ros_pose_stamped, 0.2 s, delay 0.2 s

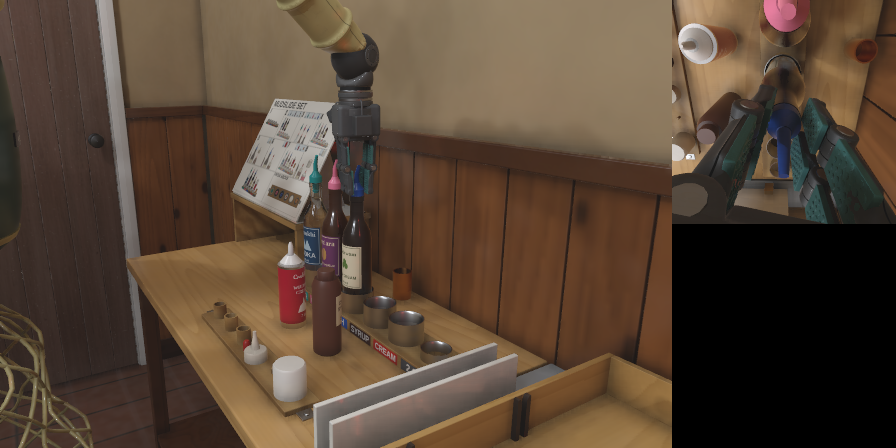R 795 -330 281, 1 -1 -100, 99 -12 1, 24. Camera 364 -1266 481, 37 89 -26, 92 -38 -1
pose: {position: {x: 0.7947, y: -0.3302, z: 0.2812}, orientation: {x: 0.750, y: 0.662, z: 0.001, w: 0.006}}
gripper: {position: 0.0245}

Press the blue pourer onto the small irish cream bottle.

pose: {position: {x: 0.7947, y: -0.3306, z: 0.2817}, orientation: {x: 0.752, y: 0.659, z: 0.001, w: 0.001}}
gripper: {position: 0.0416}
